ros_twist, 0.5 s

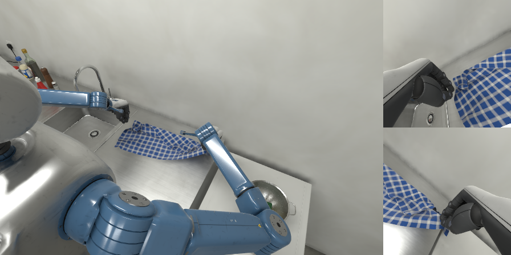R 714 -196 217, 1 0 -100, 99 14 1, 0, tips 22 58 176, 33 69 177, 9 72 179, -14 61 80, -31 59 72. L 670 336 210, 0 0 -100, -98 -19 0, 0, tips 21 -61 175, 33 -73 177, 8 -72 177, -14 -57 89, -30 -56 81. Camera -10 -437 1149, 63 29 -72, 45 -89 3

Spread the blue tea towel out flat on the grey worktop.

right_twist: {linear: {x: 0.000, y: 0.000, z: 0.000}, angular: {x: 0.00, y: 0.00, z: 0.00}}
right_gripper: {position: 0.000}
right_thumb: {thumb_x: 0.000, thumb_y: 0.000, thumb_z: 0.000}
right_index: {index_x: 0.000, index_y: 0.000, index_z: 0.000}
right_middle: {middle_x: 0.000, middle_y: 0.000, middle_z: 0.000}
right_ring: {ring_x: 0.000, ring_y: 0.000, ring_z: 0.000}
right_little: {little_x: 0.000, little_y: 0.000, little_z: 0.000}
left_twist: {linear: {x: -0.036, y: 0.002, z: -0.045}, angular: {x: 0.00, y: -0.01, z: 0.14}}
left_gripper: {position: 0.075}
left_thumb: {thumb_x: -0.002, thumb_y: 0.092, thumb_z: 0.009}
left_index: {index_x: 0.002, index_y: -0.078, index_z: 0.000}
left_middle: {middle_x: 0.000, middle_y: -0.077, middle_z: 0.004}
left_ring: {ring_x: 0.000, ring_y: 0.000, ring_z: 0.008}
left_little: {little_x: -0.001, little_y: 0.002, little_z: 0.008}
